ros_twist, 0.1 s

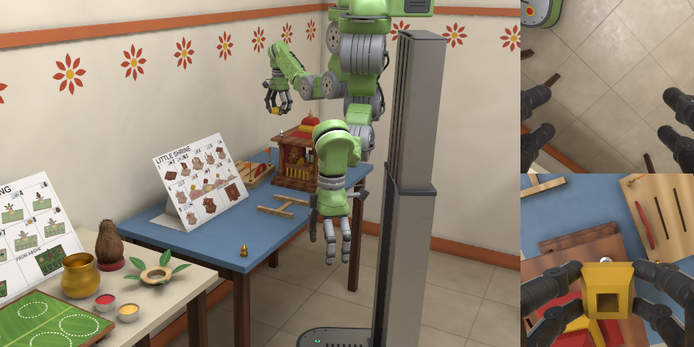R 317 -632 346, 0 0 -100, 74 -68 0, 38, tips 19 -26 146, 18 28 146, -18 27 146, -18 -27 146. L 183 560 312, 0 0 -100, -27 96 1, 92, tips 19 54 147, 18 -54 147, -18 -54 146, -18 54 147. Base. Camera 286 1676 895, 4 -94 -34, -100 -5 0

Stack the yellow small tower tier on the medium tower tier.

right_twist: {linear: {x: -0.164, y: -0.086, z: 0.078}, angular: {x: 0.01, y: -0.01, z: -1.20}}
right_gripper: {position: 0.023}
right_thumb: {thumb_x: 0.000, thumb_y: 0.000, thumb_z: 0.000}
right_index: {index_x: 0.000, index_y: 0.000, index_z: 0.000}
right_middle: {middle_x: 0.000, middle_y: 0.000, middle_z: 0.000}
right_ring: {ring_x: 0.000, ring_y: 0.000, ring_z: 0.000}
left_twist: {linear: {x: 0.000, y: 0.000, z: 0.000}, angular: {x: 0.00, y: 0.00, z: 0.00}}
left_gripper: {position: 0.092}
left_thumb: {thumb_x: 0.000, thumb_y: 0.000, thumb_z: 0.000}
left_index: {index_x: 0.000, index_y: 0.000, index_z: 0.000}
left_middle: {middle_x: 0.000, middle_y: 0.000, middle_z: 0.000}
left_ring: {ring_x: 0.000, ring_y: 0.000, ring_z: 0.000}
cmd_vel: {linear: {x: 0.000, y: 0.000}, angular: {z: 0.00}}
